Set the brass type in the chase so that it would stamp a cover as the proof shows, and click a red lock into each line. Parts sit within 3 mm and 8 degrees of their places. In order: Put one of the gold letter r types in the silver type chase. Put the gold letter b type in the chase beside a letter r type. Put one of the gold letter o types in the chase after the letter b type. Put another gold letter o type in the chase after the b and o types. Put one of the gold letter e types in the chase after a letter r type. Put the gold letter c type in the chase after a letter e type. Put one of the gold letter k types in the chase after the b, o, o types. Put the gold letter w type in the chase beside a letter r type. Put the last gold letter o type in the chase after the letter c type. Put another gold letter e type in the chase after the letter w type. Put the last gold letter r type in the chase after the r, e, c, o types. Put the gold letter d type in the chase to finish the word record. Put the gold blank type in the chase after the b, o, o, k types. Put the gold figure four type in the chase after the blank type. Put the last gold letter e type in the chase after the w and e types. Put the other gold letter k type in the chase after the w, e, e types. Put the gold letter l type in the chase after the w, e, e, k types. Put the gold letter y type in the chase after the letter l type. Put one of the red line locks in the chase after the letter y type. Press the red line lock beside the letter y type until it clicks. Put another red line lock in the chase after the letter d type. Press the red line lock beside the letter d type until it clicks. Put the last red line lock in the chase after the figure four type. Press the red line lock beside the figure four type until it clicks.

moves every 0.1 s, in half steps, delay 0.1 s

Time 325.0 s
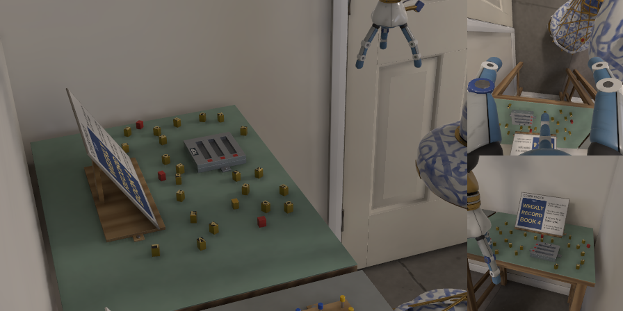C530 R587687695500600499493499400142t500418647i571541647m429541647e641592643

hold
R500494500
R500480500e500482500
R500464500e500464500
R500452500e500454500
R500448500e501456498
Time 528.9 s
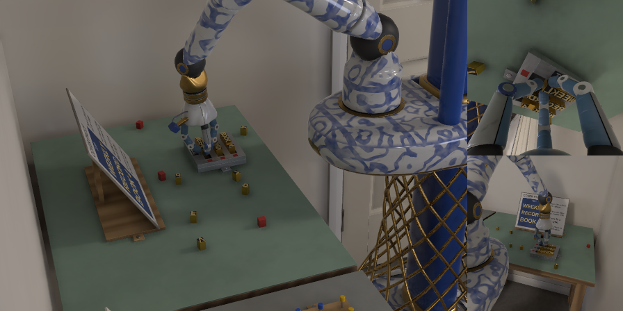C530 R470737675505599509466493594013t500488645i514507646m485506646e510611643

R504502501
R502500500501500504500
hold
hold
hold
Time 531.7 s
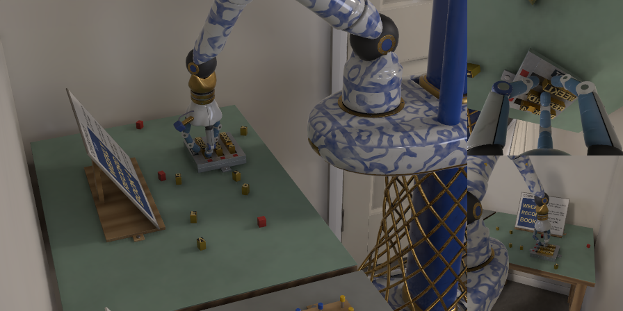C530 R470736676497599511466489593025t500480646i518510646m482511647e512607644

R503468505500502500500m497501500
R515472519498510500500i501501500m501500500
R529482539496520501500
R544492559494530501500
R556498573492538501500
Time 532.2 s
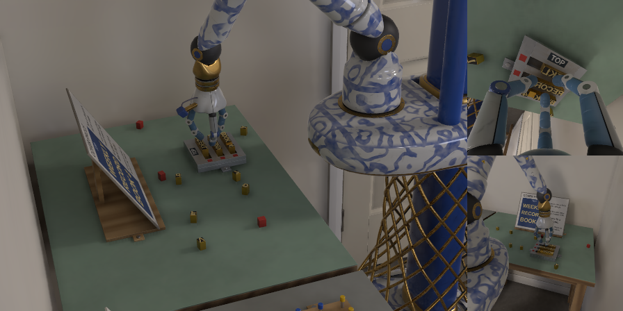C530 R474730681497600509475490596031t500477646i520511647m479512647e516602647

R562500582492544501500
R564504585492544501500
R559512578492540499500
R554520571492536499500
R542522555494528499500
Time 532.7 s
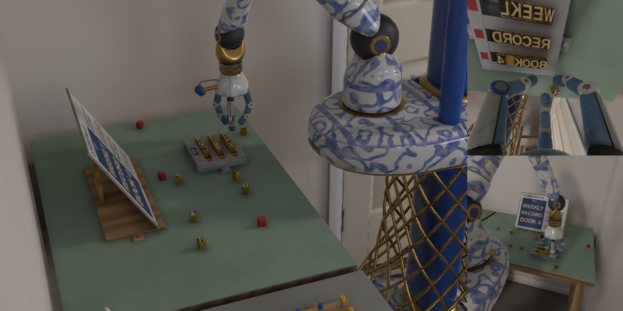C530 R490732702499600502513498599030t500477646i520512647m480512647e516599664

R529516537498520500500
R515510520500512498500
R507506509
hold
hold
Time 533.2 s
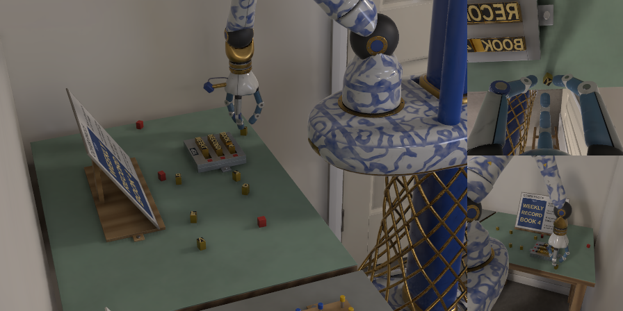C530 R495735709500600500526500597030t500477646i520512647m480512647e514602673

hold
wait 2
R500506498
R498516498498500502500
R498524498
R498528498t500502500i498499500m503498500
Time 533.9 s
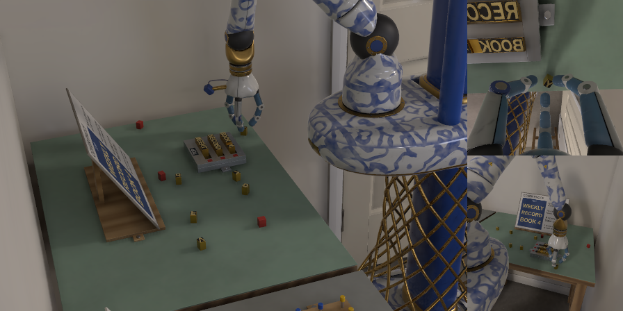C530 R495737709500600500526500597030t500477646i520512647m480512647e514602674

R500520498t500508500i493496500m508495500
R500510498t500502500i498499500m502498499
Rt500504499i494496498m507496497
Rt500503500i499500500m504498500
Ri500500501m501500500
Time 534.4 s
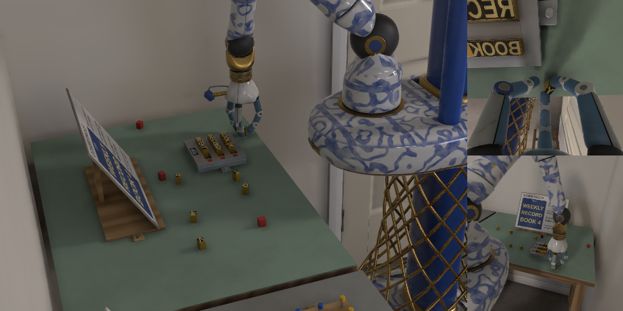C530 R495741709500600499526501597019t500482646i516509646m485508646e512605677

Rt500503500i501501500m499501500
Rt500500499i498499499m503499499
Rt500503498i493497497m507496497
Rt500506497i489494495m511494495
Rm511494495
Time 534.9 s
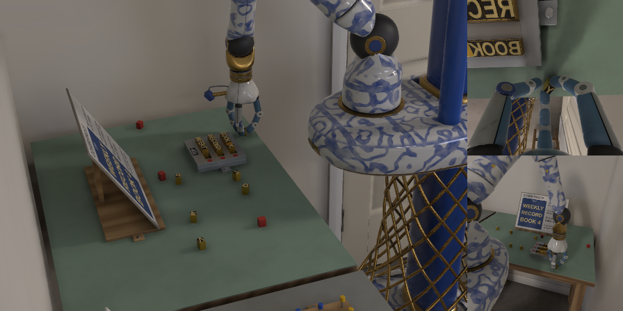C530 R495741709500600500526501597015t500486645i516508646m486506646e512605677

R500488500t500502499i491497496m509497496
R500474500i493499497m507499497
R500454498t500497502i495501499m504501499
R497440495500498498500
R487446480501492496500t500498501
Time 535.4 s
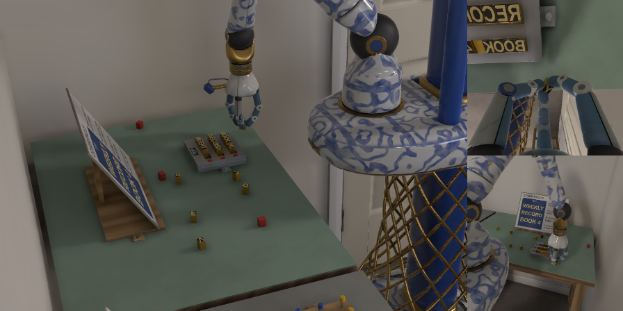C530 R495732708500600500525500597013t500488645i515507646m486504646e516600672

R473464462503484494500
R456482441503474490500i495499498m505500498
R445492423504464486500
R438500414502460484500
R437502410502460484500e481534424
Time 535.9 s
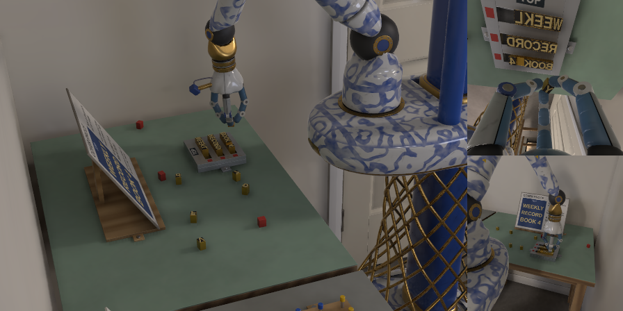C530 R485727694507600503503497600014t500487645i515507647m486505646e516600658

R440508414500462486500e480538434
R443512421500464488500
R457514439500472490500
R472512457499482494500
R483506477498490498500
